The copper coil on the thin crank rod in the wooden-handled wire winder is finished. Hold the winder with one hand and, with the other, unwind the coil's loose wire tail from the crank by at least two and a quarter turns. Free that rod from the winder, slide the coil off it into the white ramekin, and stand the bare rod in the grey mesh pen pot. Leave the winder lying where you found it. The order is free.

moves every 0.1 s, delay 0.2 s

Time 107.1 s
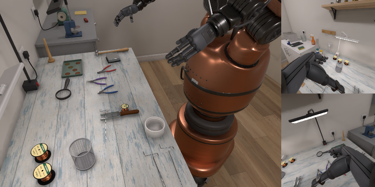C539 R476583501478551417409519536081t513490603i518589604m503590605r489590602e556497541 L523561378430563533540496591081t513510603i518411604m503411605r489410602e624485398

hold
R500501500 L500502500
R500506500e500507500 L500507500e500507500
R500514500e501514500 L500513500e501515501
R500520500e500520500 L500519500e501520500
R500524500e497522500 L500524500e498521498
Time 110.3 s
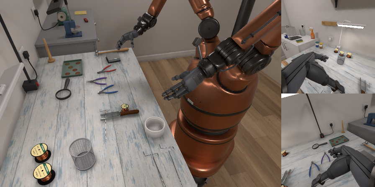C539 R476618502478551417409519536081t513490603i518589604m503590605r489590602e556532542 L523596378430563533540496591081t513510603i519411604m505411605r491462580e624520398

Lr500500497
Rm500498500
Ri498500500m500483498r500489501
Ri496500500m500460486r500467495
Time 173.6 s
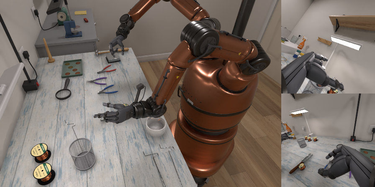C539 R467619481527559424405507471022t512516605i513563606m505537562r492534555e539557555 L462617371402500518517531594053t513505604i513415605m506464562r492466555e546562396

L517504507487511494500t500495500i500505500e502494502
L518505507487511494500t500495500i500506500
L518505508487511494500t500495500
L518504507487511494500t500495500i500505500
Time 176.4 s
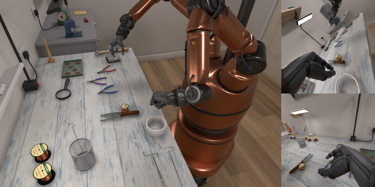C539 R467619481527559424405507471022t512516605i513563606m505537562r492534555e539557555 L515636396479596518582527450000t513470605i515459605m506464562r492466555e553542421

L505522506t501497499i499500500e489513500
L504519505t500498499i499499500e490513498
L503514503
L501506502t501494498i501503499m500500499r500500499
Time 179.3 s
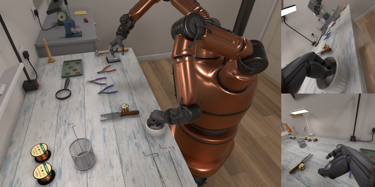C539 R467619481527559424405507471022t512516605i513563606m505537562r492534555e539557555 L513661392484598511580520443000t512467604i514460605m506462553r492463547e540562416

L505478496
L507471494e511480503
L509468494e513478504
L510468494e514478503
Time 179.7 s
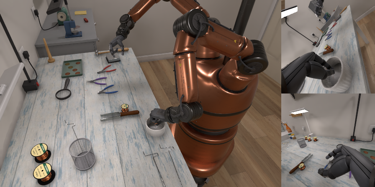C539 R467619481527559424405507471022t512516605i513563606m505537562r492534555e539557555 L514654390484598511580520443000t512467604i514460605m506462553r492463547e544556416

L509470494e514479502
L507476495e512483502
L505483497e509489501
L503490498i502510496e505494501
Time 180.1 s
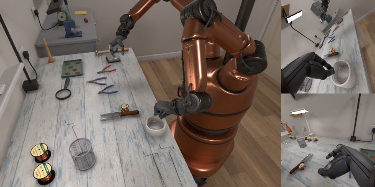C539 R467619481527559424405507471022t512516605i513563606m505537562r492534555e539557555 L518642388484598511580520443000t512467604i514460605m506462553r492463547e549548417

hold
Lt501492497i501507497m500500499r500500499
Lt501497499i499502499m500500501r500501501
Lt501499499i499501499m500501503r500502503
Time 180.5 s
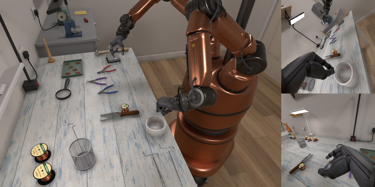C539 R467619481527559424405507471022t512516605i513563606m505537562r492534555e539557555 L519637387484598511580520443000t512466604i516459605m506462553r492463547e551545418

Lt501498499i500499500m500501505r500502505
Lt500497499i501500500m500501505
Lt500495499i500501500r500501503
Lr500500501
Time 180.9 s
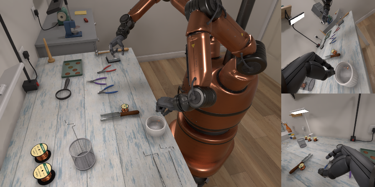C539 R467619481527559424405507471022t512516605i513563606m505537562r492534555e539557555 L519637387484598511580520443000t512468604i515460605m506463557r492465551e551545418

hold
Lt500496498m500500499
L500501501501503500500r500500499
L499503502501507500500i501503499
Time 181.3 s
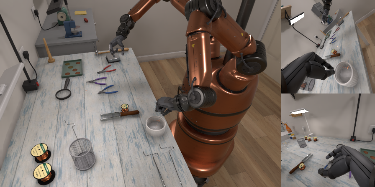C539 R467619481527559424405507471022t512516605i513563606m505537562r492534555e539557555 L519637387484598511580520443000t512467604i515458605m506464559r492466552e551545418

L498505502502511501500
L498506503502515501500
L497507504502517501500
L496507504502518501500
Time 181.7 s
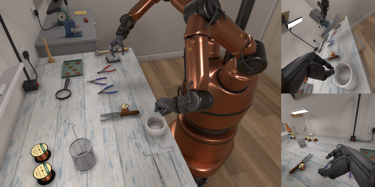C539 R467619481527559424405507471022t512516605i513563606m505537562r492534555e539557555 L518639388485598515572522434000t512467604i515458605m506464558r492466551e550547415

L496508504503518501500e490518492
L497508504503517501500e490518494
L497508504502517501500
L496507504502518501500
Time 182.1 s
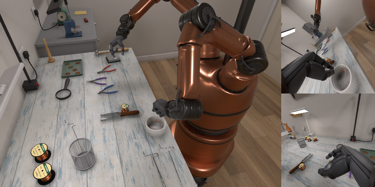C539 R467620481527559424405507471022t512516605i513563606m505537562r492534555e539557555 L517643390489597523549525416000t512467604i516458605m506464558r492466551e545555411

L496507504503518501500
L496508504503518501500
L497508504502517501500
L497507504502517501500
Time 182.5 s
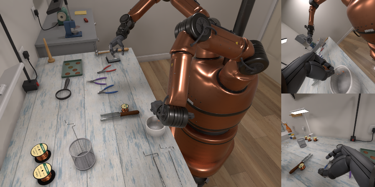C539 R467619481527559424405507471022t512516605i513563606m505537562r492534555e539557555 L515646392494596528527528408000t512467604i516458605m506464558r492466551e543560409

L496507504503517501500e497512491
L496508504502517501500e498511490
L497506503502514501500e499509492
L498504503502511500500e500507493
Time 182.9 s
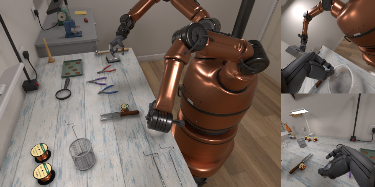C539 R467619481527559424405507471022t512516605i513563606m505537562r492534555e539557555 L514649394500595531502531405000t512467604i516458605m506464558r492466551e540567406

L498503502501509500500e499506495
L498503501500507501500
L499502501500504501500
hold
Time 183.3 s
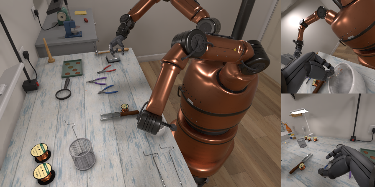C539 R467619481527559424405507471022t512516605i513563606m505537562r492534555e539557555 L513651395505594533486533407000t512467604i516458605m506464558r492466551e540570403

hold
L500502501500497500500
L500506501500495500500
L500508501500493500500
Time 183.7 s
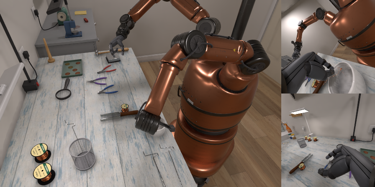C539 R467619481527559424405507471022t512516605i513563606m505537562r492534555e539557555 L513652395505594533485533407000t512467604i516458605m506464558r492466551e540571403

L500509501500492500500
L500510500500494500500
L500510500500497500500
L499510498
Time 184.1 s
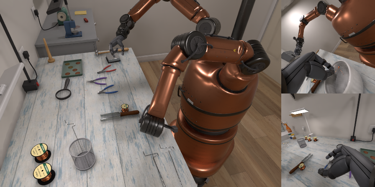C539 R467619481527559424405507471022t512516605i513563606m505537562r492534555e539557555 L512656396502594533495533406000t512467604i516458605m506464558r492466551e540572402

L498509497t501494499i501509496
L497508496t501490497i501513494m500499499r500499499
L497507497t501488497i501514494m500500498r500499498
L496507499t502488496m500500497
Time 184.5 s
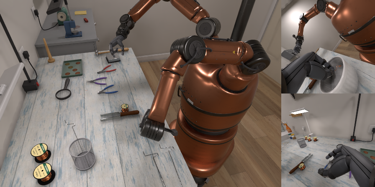C539 R467619481527559424405507471022t512516605i513563606m505537562r492534555e539557555 L511660394501594533496533406000t512467604i516460605m506463558r492465551e539576401

L495507501t503488496i502513494r500499498
L494505502m500500498r500499498
L494503502m500499498
hold
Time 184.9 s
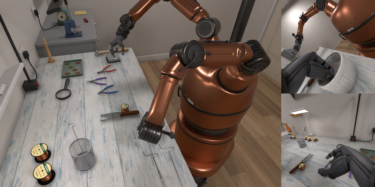C539 R467619481527559424405507471022t512516605i513563606m505537562r492534555e539557555 L510663394501594533496533406000t510467604i515461604m506463555r492464549e538579400

Lr500500499
hold
Lm500500499
hold
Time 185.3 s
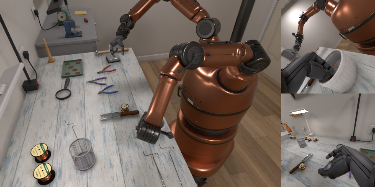C539 R467619481527559424405507471022t512516605i513563606m505537562r492534555e539557555 L508663395501594533496533406000t508466604i515463603m506462553r492464547e538580400

hold
hold
hold
L500498500
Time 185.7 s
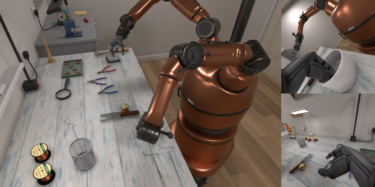C539 R467619481527559424405507471022t512516605i513563606m505537562r492534555e539557555 L508663395501594533496533406000t508466604i515463603m505462553r492464547e538580400

L501494499
L502488498
L503482498t505491498i501507497
L502476498t505495499i500502499m500500502r500501502
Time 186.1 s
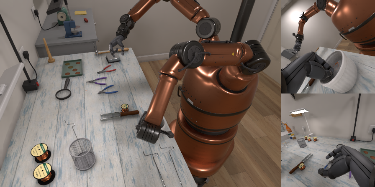C539 R467620481527559424405507471022t512516605i513563606m505537562r492534555e539557555 L509661394501594533496533406000t508465603i515464603m505462553r492464547e539578400

L502472498t505500500i499494501m500500505r500501504
L503469495500498500500t505513501i497482502m500501509r500503506
L505469492500495500500t505504501i498489503r500502506
L507472487500490500500t505514501i497480502r500501505
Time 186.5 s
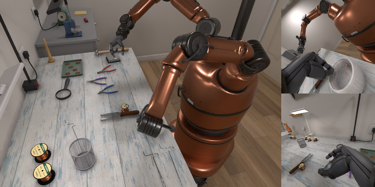C539 R467619481527559424405507471022t512516605i513563606m505537562r492534555e539557555 L509651393501594533496533406000t507465604i515464603m506463556r492465550e540572401

L509474482500485500500t502503500i499493500m500500502
L510476480500483500500t500514500i499484499
L511477480500482500500t500502500i500497499e514480494
L510477481500483500500t500513500i500487500
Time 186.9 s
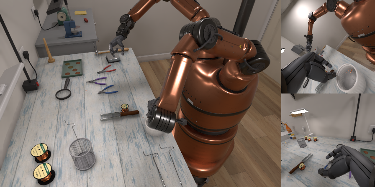C539 R467619481527559424405507471022t512516605i513563606m505537562r492534555e539557555 L513638386494594532516533407010t513476604i513445605m506463562r492466555e547558398

L509478482500485500500t500504500i500497500
L508482485500487500500t500512500i500489500
L507486488500489500500t500503500i500497500
L504491492500493500500t500508500i500493500
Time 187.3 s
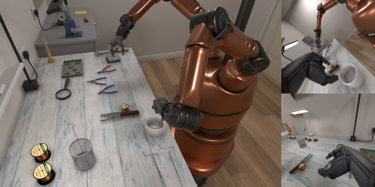C539 R467619481527559424405507471022t512516605i513563606m505537562r492534555e539557555 L516629379487594531535533412023t512485605i513436605m506463562r492466555e552552397

L503494494500496500500
Li500496500
L500499499500499500500
hold
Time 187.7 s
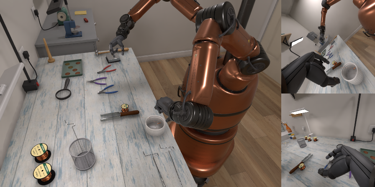C539 R467619481527559424405507471022t512516605i513563606m505537562r492534555e539557555 L518626375484594529543533416034t512493605i513429605m506463562r492466555e555548396

hold
hold
hold
hold
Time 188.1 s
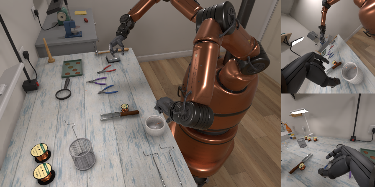C539 R467619481527559424405507471022t512516605i513563606m505537562r492534555e539557555 L518626375484594529544533416035t512494605i513428605m506463562r492466555e556548396

hold
L501499500
hold
hold
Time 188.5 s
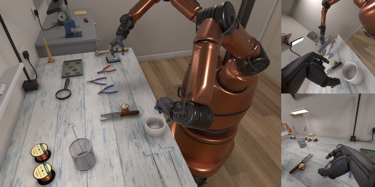C539 R467619481527559424405507471022t512516605i513563606m505537562r492534555e539557555 L518626375484594529543533416035t512494605i513428605m506463562r492466555e556548396

hold
hold
hold
hold
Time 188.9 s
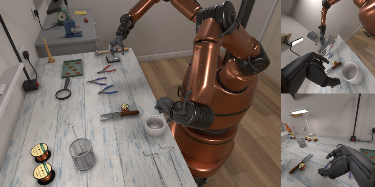C539 R467619481527559424405507471022t512516605i513563606m505537562r492534555e539557555 L518626375484594529543533416035t512494605i513428605m506463562r492466555e556548396

hold
hold
hold
hold
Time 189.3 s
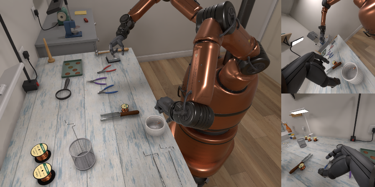C539 R467619481527559424405507471022t512516605i513563606m505537562r492534555e539557555 L518626375484594529543533416035t512494605i513428605m506463562r492466555e556548396

hold
hold
hold
hold
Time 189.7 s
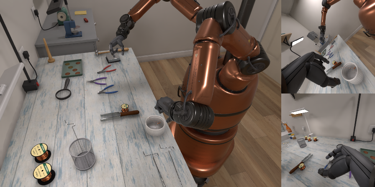C539 R467619481527559424405507471022t512516605i513563606m505537562r492534555e539557555 L518626375484594529543533416035t512494605i513428605m506463562r492466555e556548396

done
